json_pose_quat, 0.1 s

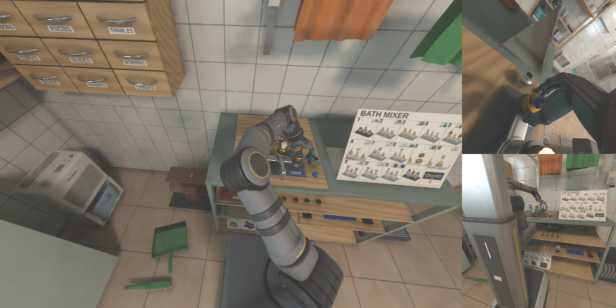R 489 -80 852, 1 0 -100, -22 -98 0, 48, tips 13 9 105, 17 69 106, 3 69 105. Base. Camera 16 167 1406, 63 6 -77, 9 -100 0
{"arm": {"position": [0.489, -0.080, 0.852], "rotation": [0.002, -0.994, 0.111, -0.003], "gripper": 0.048, "thumb": [0.013, 0.009, 0.105], "index": [0.017, 0.069, 0.106], "middle": [0.003, 0.069, 0.105]}, "base": [0.000, 0.000, 0.000]}

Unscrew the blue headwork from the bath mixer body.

{"arm": {"position": [0.488, -0.081, 0.851], "rotation": [-0.001, -0.923, 0.385, 0.001], "thumb": [0.013, 0.008, 0.105], "index": [0.017, 0.070, 0.106]}}
